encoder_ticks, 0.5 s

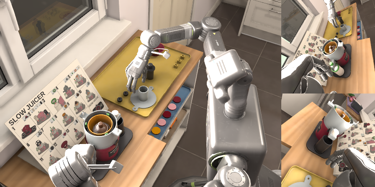R joints 118 84 -103 118 113 -63 -28, 394 -294 953, 1 1 -100, 50 86 1, 66, tips 15 6 124, 23 87 125, 6 88 125, -10 40 66, -21 39 59. L joints 102 49 -47 81 114 -107 -31, 460 260 1154, 0 -1 -100, -20 98 -1, 32, tips 15 -23 124, 24 -70 125, 6 -70 125, -10 -40 66, -22 -39 59. Torso joints 220. Base. Camera 261 667 1957, 8 -67 -74, -99 -13 0
3390,3004,879,3395,3332,1334,1724,66,15,6,124,23,87,125,6,88,125,-10,40,66,-21,39,59,3206,2606,1508,2974,3340,831,1690,32,15,-23,124,24,-70,125,6,-70,125,-10,-40,66,-22,-39,59,220,0,0,2048

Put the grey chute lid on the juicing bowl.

3328,3073,858,3340,3386,1303,1486,66,15,6,124,23,87,125,6,88,125,-10,40,66,-21,39,59,3206,2605,1507,2973,3339,831,1690,32,15,-23,124,24,-70,125,6,-70,125,-10,-40,66,-21,-39,59,220,0,0,2048
